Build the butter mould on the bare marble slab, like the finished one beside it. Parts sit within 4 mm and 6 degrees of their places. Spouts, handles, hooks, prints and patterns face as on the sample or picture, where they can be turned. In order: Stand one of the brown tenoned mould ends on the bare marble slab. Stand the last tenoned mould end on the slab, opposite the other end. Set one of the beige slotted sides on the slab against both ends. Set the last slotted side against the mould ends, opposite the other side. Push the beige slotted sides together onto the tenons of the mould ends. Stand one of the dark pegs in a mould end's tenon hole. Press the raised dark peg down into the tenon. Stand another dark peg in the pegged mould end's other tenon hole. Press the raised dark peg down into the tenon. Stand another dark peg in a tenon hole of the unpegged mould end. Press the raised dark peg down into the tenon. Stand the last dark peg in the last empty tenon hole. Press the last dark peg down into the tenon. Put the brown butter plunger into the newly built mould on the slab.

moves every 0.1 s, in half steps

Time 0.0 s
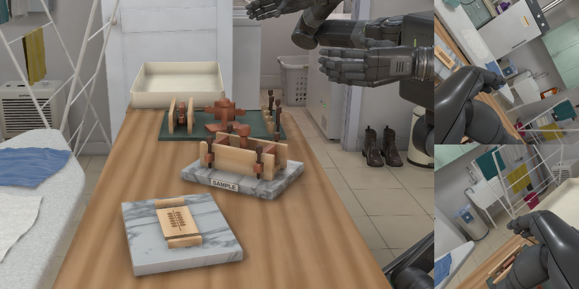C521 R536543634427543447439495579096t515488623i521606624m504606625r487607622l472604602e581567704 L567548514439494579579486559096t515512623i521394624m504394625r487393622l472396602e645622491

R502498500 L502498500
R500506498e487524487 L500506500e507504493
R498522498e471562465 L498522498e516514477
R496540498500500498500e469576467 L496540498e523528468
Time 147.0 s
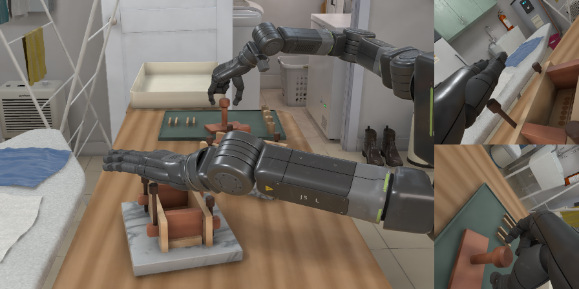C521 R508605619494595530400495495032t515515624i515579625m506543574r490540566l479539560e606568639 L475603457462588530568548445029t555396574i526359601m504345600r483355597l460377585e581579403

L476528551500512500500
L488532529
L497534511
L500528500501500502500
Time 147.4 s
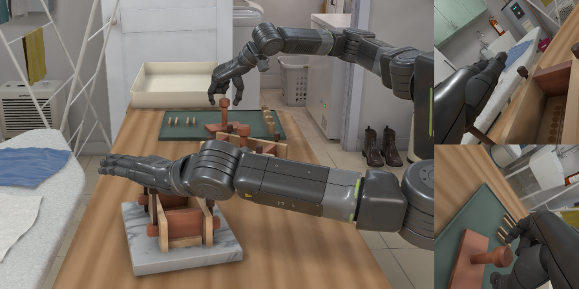C521 R508605619494595530400495495032t515515624i515579625m506543574r490540566l479539560e606568639 L471609464464588532565548441029t555396574i526359601m504345600r483355597l460377585e577583411

L501522496
L501514498
L501512498
L503520497
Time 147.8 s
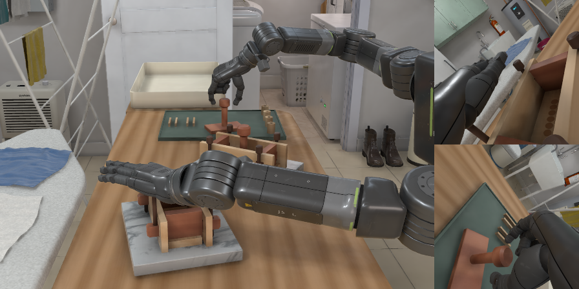C521 R509604619494595530400495495032t515515624i515579625m506543574r490540566l479539560e606568639 L471612464464588532565548441029t555396574i526359601m504345600r483355597l460377585e577585412

L503528495
L503534497
L501538498e501516504
L502538499
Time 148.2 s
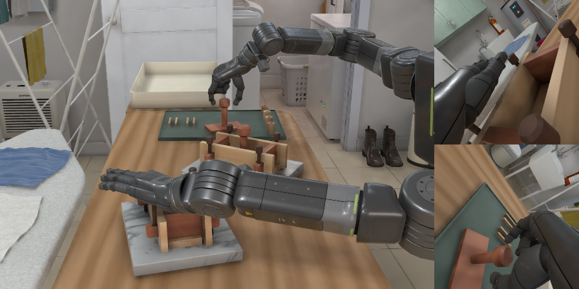C521 R509605619494595530400495495032t515515624i515579625m506543574r490540566l479539560e606568639 L471616463464588531565548440029t555396574i526359601m504345600r483355597l460377585e577587413

L502538499
L504538499
L504536499
hold
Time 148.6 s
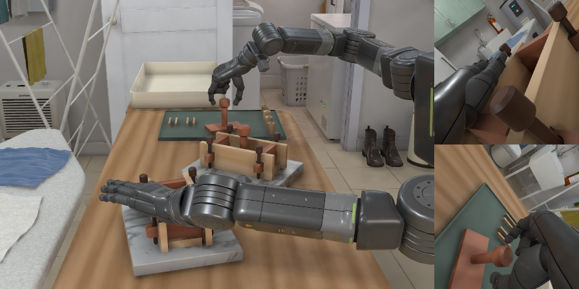C521 R508605619494595530400495495032t515515624i515579625m506543574r490540566l479539560e606568639 L471621463464588531565548440029t555396574i526359601m504345600r483355597l460377585e577590414

hold
hold
hold
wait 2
R498498494
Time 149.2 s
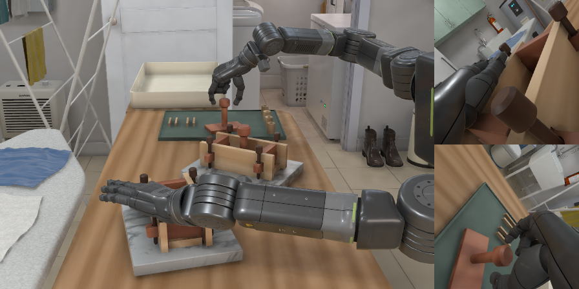C521 R509604619494595530400495495032t515515624i515579625m506543574r490540566l479539560e606568639 L471621463464588530565547440029t555396574i526359601m504345600r483355597l460377585e577589414

R498498492
hold
hold
hold
Rt500504500i500496500
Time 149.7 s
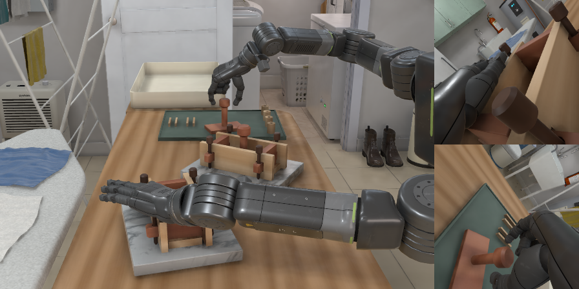C521 R508605618494595530400495495032t515515624i515579625m506543574r490540566l479539560e606568639 L471621463464588530565547440029t555396574i526359601m504345600r483355597l460377585e577589414

Rt500505500i500495500
Ri500495500
Rt500504500i500495500
Rt500503500i500496500
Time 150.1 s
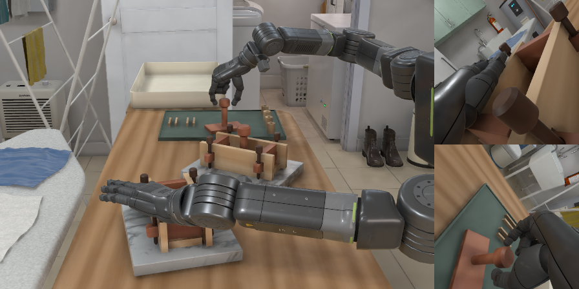C521 R508605618494595530400495495023t515520624i515573625m506543574r490540566l479539560e606568639 L471621463464588530565547440029t555396574i526359601m504345600r483355597l460377585e577589414

Rt500503500i500496500
Rt500503500i500496500
Rt500503500i500496500
Rt500503500i500496500
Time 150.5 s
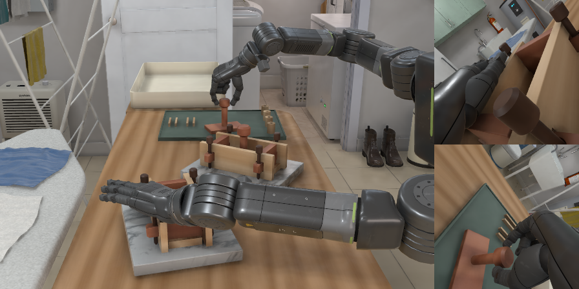C521 R508604618494595530400495495018t515523624i515569625m506543574r490540566l479539560e606568639 L471621463464588530565547440029t555396574i526359601m504345600r483355597l460377585e577589414

Rt500503500i500496500
Rt500503500i500495500
Rt500501500i500498500
R499498498t500508499i501492498m500500498r500500498l500500499
Rt501514496i502486495m500500497r500500497l500500497
R499488498t501517496i502484495m500500497l501500497 L502518499
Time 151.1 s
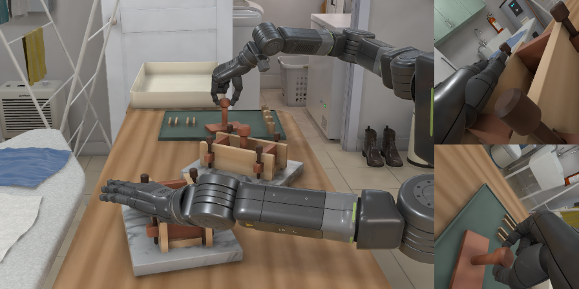C521 R508604618494595530400495495015t515525624i516566625m506544573r490540564l479539558e606568639 L471621463464588530565547440029t555396574i526359601m504345600r483355597l460377585e577589414

R499466498t501518495i502483495m500500497r500500497 L502512499
R498440494m500500497r500500497l501501497 L502506501502500499500
R500420485502496499500m500500497 L504500501500500500500
R497412470502490499500m500500497r500500497l500500498 L504488501
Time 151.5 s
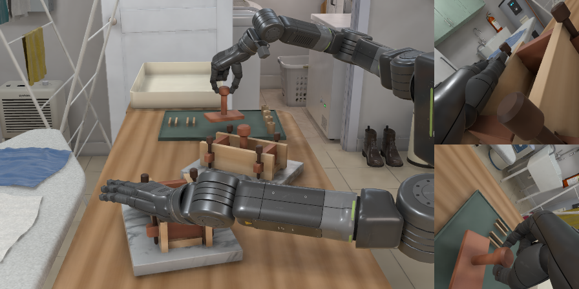C521 R508593617493595531400495494014t515526624i515565625m506544568r490540561l479540555e603569639 L471621463464589529565546440029t555396574i526359601m504345600r483355597l460377585e577589413

R494412445500484500500m500500497r500500497l500500498 L504470501
R491422423500478500500 L505448496
R490434405500474500500m500500497r500501498l500501498 L509430487501498502500
R489450397500472500500 L516426470501494502500e514454464
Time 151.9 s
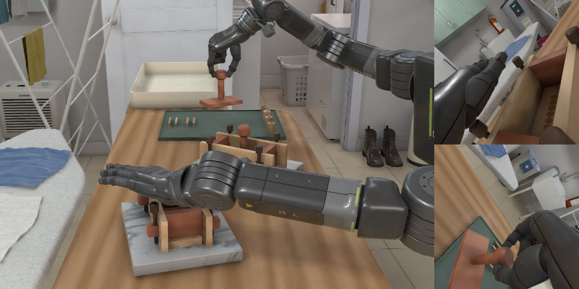C521 R505579601489595529402495479014t515526624i515565625m506544565r491540558l479540552e591570635 L471611462463588530565547440029t555396574i526359601m504345600r483355597l460377585e577585411

R488460391500470500500 L530432447500488500500
R487468389500468500500m500501498r499501499l500501499 L541444427502484499500
R487476387500468500500 L547464413502480499500
R487482387500468500500e435494459 L549480408502480501500
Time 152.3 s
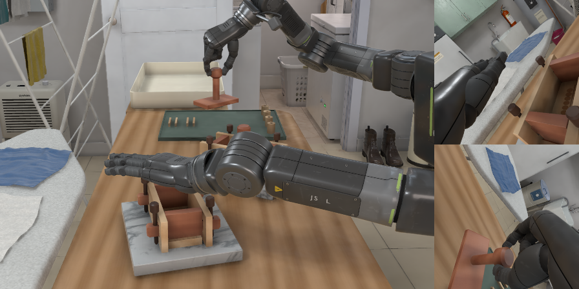C521 R502574580483595527409496458015t515526624i515565625m506545563r490541557l478541551e577570628 L479602448460588526572547449029t555396574i526359601m504345600r483355597l460377585e586577398

R484486386500468500500r500502499 L551490405502480501500
R487488387500466500500 L551496407502480499500e567482438
R487490387500466500500 L547498413502482499500e561482448
R485492388498468501500 L543498420502482499500
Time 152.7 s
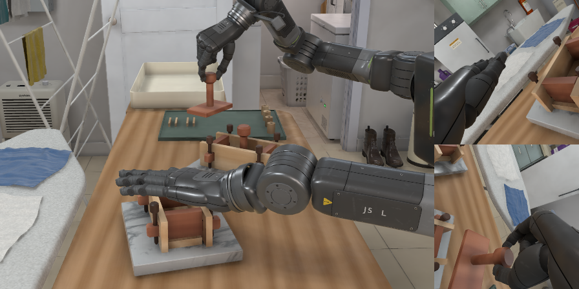C521 R499572558478595522421496439015t515526624i515565625m506545563r490543556l478541551e565569618 L487601430456587522577549459029t555396574i526359601m504345600r483355597l460377585e599573385

R485494388498468501500 L538498432502484499500
R484496386500468500500 L531498443500488500500
R486498385501468502500 L524498455500490500500
R487500387501468502500 L517498468
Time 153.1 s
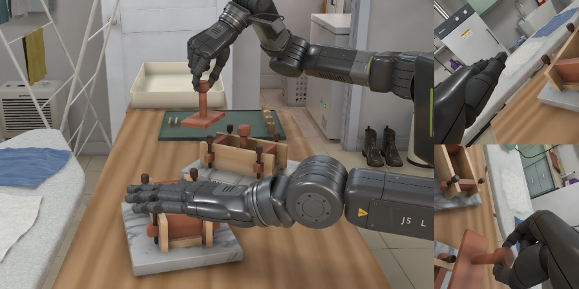C521 R495572535473595517436496424015t515526624i515565625m506545563r490543556l478541551e553569605 L493601419455587518581549466029t555396574i526359601m504345600r483355597l460377585e608573379

R485500390498466501500 L512498484
R485500390498466501500e461494426
R485500390498468501500e464492423
R485500388500468500500e467492418
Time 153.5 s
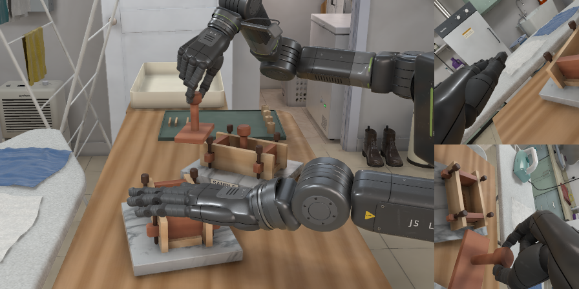C521 R492573513471595510454496411015t515526624i515565625m506545563r490543556l478541551e545568591 L494601418455587518581549467029t555396574i526359601m504345600r483355597l460377585e609572378

R485502388500468500500
R485502390499468502500
R485504390499468502500
R486508393498468501500
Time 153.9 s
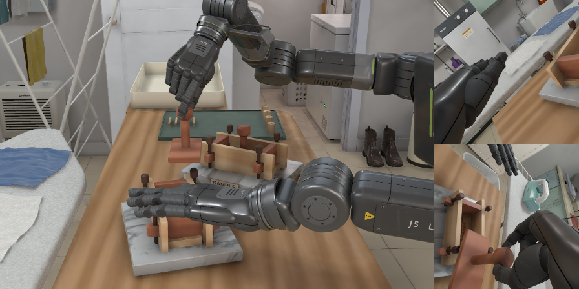C521 R488574490469595504475496403015t515526624i515565625m506545563r490543556l478541551e540567573 L494601417455587518581549466029t555396574i526359601m504345600r483355597l460377585e609573378

R485512396500468500500
R486516406498472501500 L501498502500498500500
R489522422499476502500
R493528444498482501500
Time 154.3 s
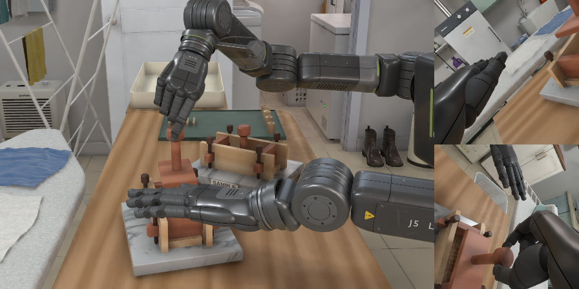C521 R485578472469595498493496400015t515526624i515565625m506545563r490543556l478541551e538567556 L493601417455587518581549467029t555396574i526359601m504345600r483355597l460377585e609572378

R498534471
R500532492
hold
R503504503
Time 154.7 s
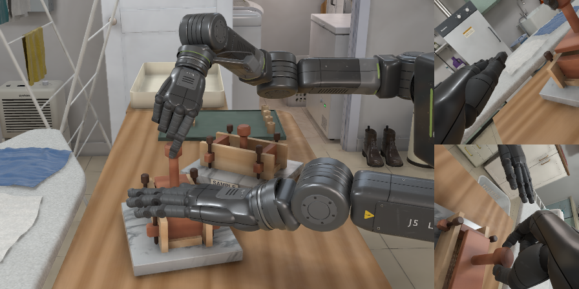C521 R484584469469595497496495400015t515526624i515565625m506545563r490543556l478541551e538570552 L493601417455587518581549467029t555396574i526359601m504345600r483355597l460377585e609572378

hold
hold
hold
hold
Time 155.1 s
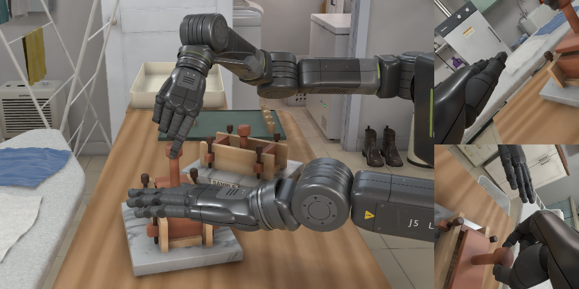C521 R485584469469595497496495400015t515526624i515565625m506545563r490543556l478541551e538570552 L493601417455587518581549467029t555396574i526359601m504345600r483355597l460377585e609572378

R502496506
R502496508
R504496507
R504496505
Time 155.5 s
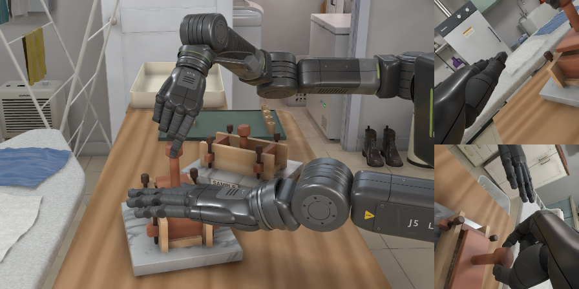C521 R485584470469595497495495400015t515526624i515565625m506545563r490543556l478541551e538570553 L493601417455587518581549467029t555396574i526359601m504345600r483355597l460377585e609572378

hold
hold
R503498503501498502500
R507500504501496502500
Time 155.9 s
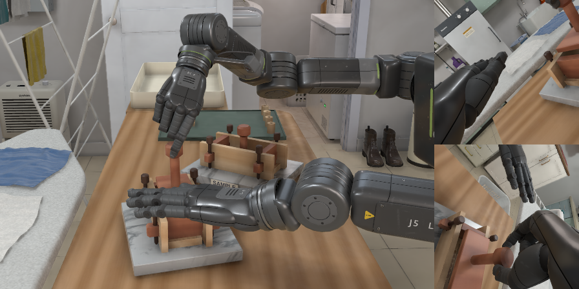C521 R485584470469595497496496400015t515526624i515565625m506545563r490543556l478541551e538570553 L493601417455587518581549467029t555396574i526359601m504345600r483355597l460377585e609572378

R507502504499496502500
R506502505499498502500
R503502503
R502502501
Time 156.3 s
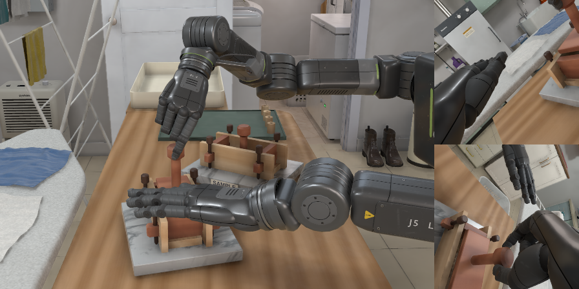C521 R485585470468595496498495400015t515526624i515565625m506545563r490543556l478541551e538572555 L493601417455587518581549467029t555396574i526359601m504345600r483355597l460377585e609572378

R502502501
R503502503
R501502504e501496502
R501504504
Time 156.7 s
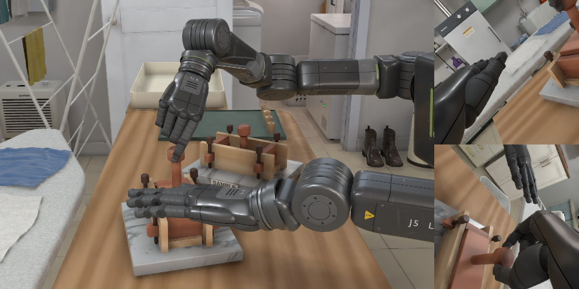C521 R485586470468595496498495400015t515526624i515565625m506545563r490543556l478541551e538572555 L493601417455587518581549467029t555396574i526359601m504345600r483355597l460377585e609572378

R501504504
R503506503
R501508502
R502510501
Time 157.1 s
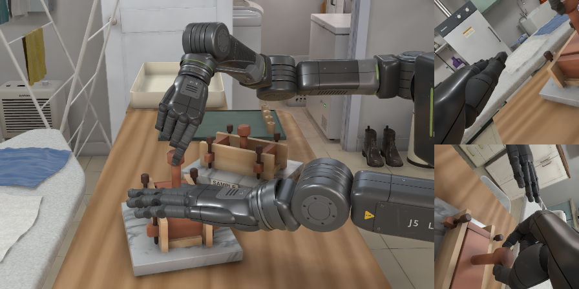C521 R485588470468595496498495400015t515526624i515565625m506545563r490543556l478541551e538573555 L493601417455587518581549467029t555396574i526359601m504345600r483355597l460377585e609572378

R503510503
R503508503
R501508504t500517496l500501500
R502510501
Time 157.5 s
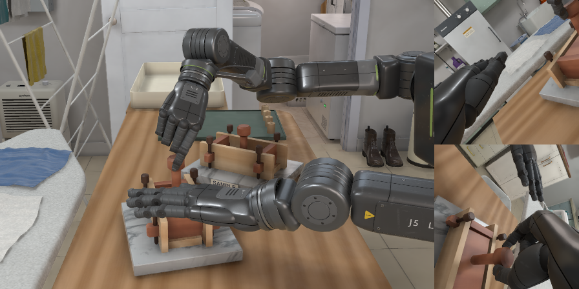C521 R485590470468595496498495400015t515526624i515565625m506545563r490543556l478542551e538574556 L493601417455587518581549467029t555396574i526359601m504345600r483355597l460377585e609572378

R502510501
R503510503
R501510504
R501510504
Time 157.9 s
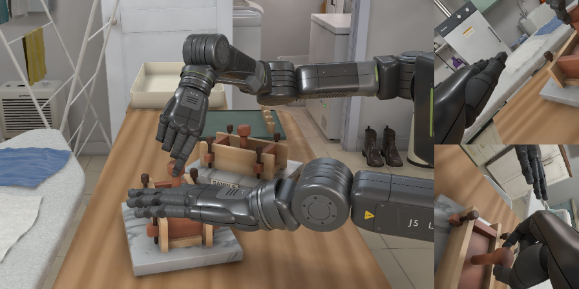C521 R485593470468595496498495400015t515526624i515565625m506545563r490543556l478542551e538576557 L493601417455587518581549467029t555396574i526359601m504345600r483355597l460377585e609572378

R501508502
R502508501
R502508501
R503510503
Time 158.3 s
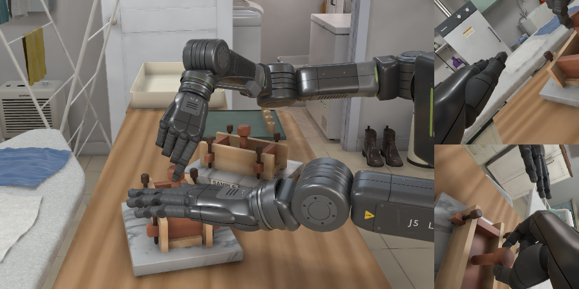C521 R485595470468595496498495400015t515526624i515566625m506545563r490543556l478542551e538577557 L493601417455587518581549467029t555396574i526359601m504345600r483355597l460377585e609572378

R503510503
R503510503
R501508502
R501506504
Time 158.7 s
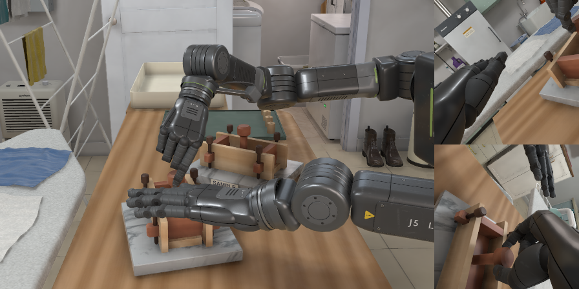C521 R485598470468595496498495400015t515526624i515566625m506545563r490543556l478542551e539579557 L493601417455587518581549467029t555396574i526359601m504345600r483355597l460377585e609572378

hold
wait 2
R501498502t501511497i502490497
Rt500502500i500498500
Rt500499500i500501500
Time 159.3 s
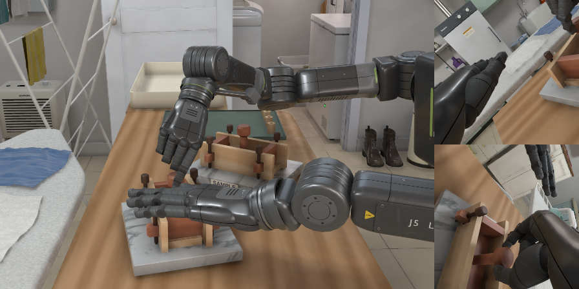C521 R485598470468595496498495400017t514524625i515567626m506545563r490543556l478542551e539579557 L494601417455587518581549467029t555396574i526359601m504345600r483355597l460377585e609572378

Rt500498500i500501500
Rt500498500i500502500
Rt500498500i500502500
Rt500494500i500507500m500499503r500499502l500499502
Rt500491500i500511500m500499507r500499504l500499503
Rm500498507r500497505l501498505
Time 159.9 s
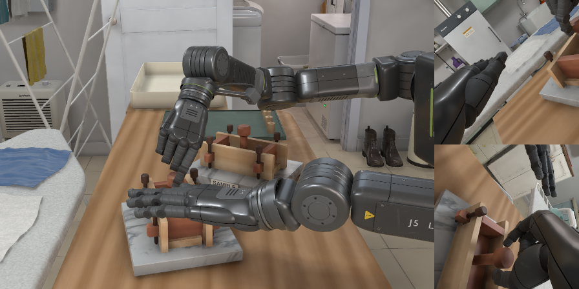C521 R485599470468595496498495400026t514518625i515574626m506544566r490542558l478541553e539579557 L493601417455587518581549467029t555396574i526359601m504345600r483355597l460377585e609572378

Rm500500506r500498506l500499503
Rt501499500m500500505r500500504l501498504
Rr500501503
R503488503r500500502l501499503
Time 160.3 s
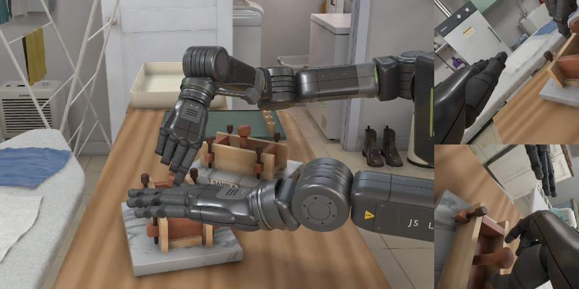C521 R485599470468595496498495400032t515514625i515579626m506543573r490541564l479539558e539579557 L493601417455587518581549467029t555396574i526359601m504345600r483355597l460377585e609572378

R503466503m500500501r500500502
R503440503
R503422503r500500501
R509416510
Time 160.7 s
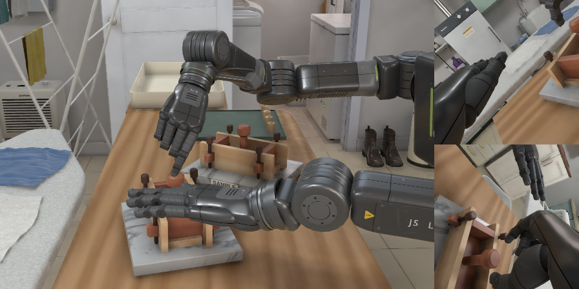C521 R485589470468595496498495400032t515514625i515579626m506543574r490541566l479539559e538574556 L493601417455587518581549467029t555396574i526359601m504345600r483355597l460377585e609572378

R520410525
R532420545e500460534
R544444562
R549472571
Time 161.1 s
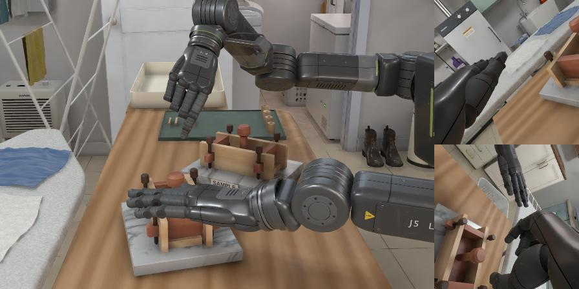C521 R491575477467594496498495400032t515514625i515579626m506543574r490541566l479539559e538567562 L494601417455587518581549467029t555396574i526359601m504345600r483355597l460377585e609572378

R548488567
R542496556
R534498544
R524500530
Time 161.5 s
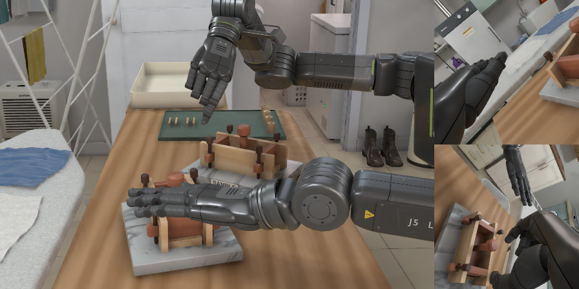C521 R499573489467594496498495400032t515514625i515579626m506543574r490541566l479539559e540570574 L493601418455587518581549467029t555396574i526359601m504345600r483355597l460377585e609572378

R512498517
hold
R501498502
hold
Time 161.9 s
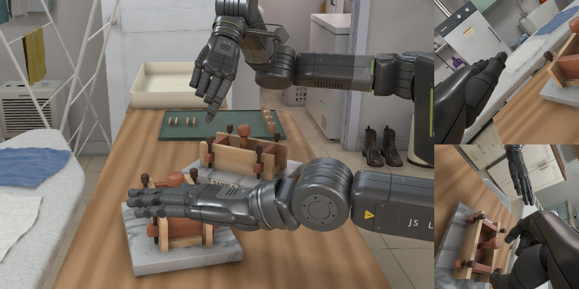C521 R500573490468595496498495400032t515514625i515579626m506543574r490541566l479539559e540570576 L493601417455587518581549467029t555396574i526359601m504345600r483355597l460377585e609572378

hold
R502498501
L502496501
R504498499
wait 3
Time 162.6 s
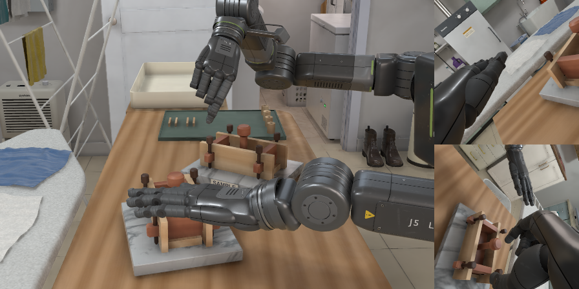C521 R500574490468595496498495400032t515514625i515579626m506543574r490541566l479539559e540570575 L494601417455587518581549467029t555396574i526359601m504345600r483355597l460377585e609572378

hold
hold
hold
hold
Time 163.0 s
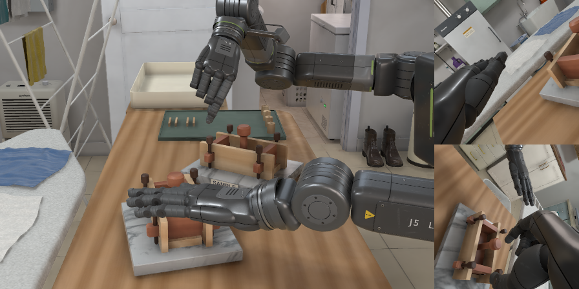C521 R500574490468595496498495400032t515514625i515579626m506543574r490541566l479539559e540570575 L494601417455587518581549467029t555396574i526359601m504345600r483355597l460377585e609572378

hold
hold
hold
hold
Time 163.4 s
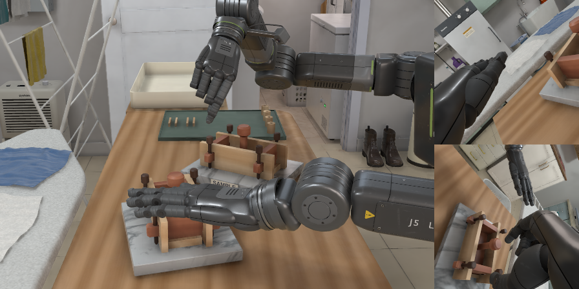C521 R500574490468595496498495400032t515514625i515579626m506543574r490541566l479539559e540570575 L494601417455587518581549467029t555396574i526359601m504345600r483355597l460377585e609572378

done
